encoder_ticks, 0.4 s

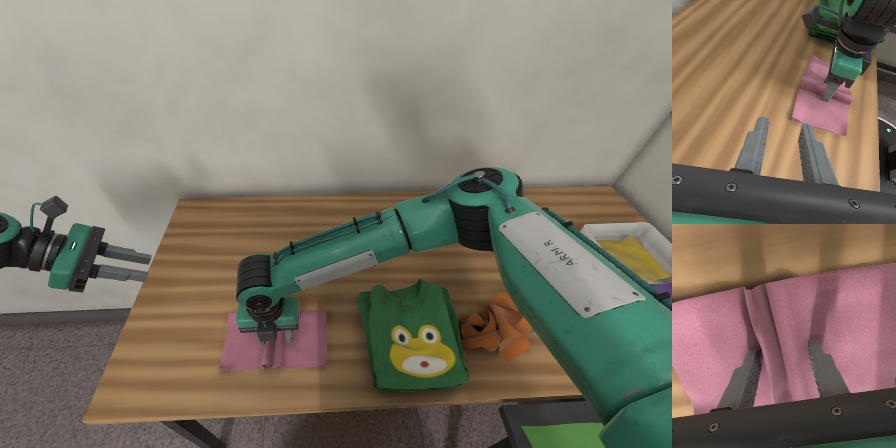R joints 78 1 -111 93 76 -70 96, 441 110 774, 0 0 -100, 1 -100 0, 47. L joints 93 80 -114 104 147 -50 -89, 514 346 941, 14 -81 -57, -98 -18 1, 30. Torso joints 641. Base. Head -3 46. Camera 135 -1 1433, 69 -4 -72, -5 -100 0
2941,2059,787,3109,2918,1250,3145,47,3102,2953,749,3229,3716,1482,1036,30,641,0,0,2048,2014,2570

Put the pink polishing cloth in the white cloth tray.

2938,2063,784,3109,2915,1252,3143,44,3102,2952,749,3229,3716,1481,1037,30,640,0,0,2048,2013,2570
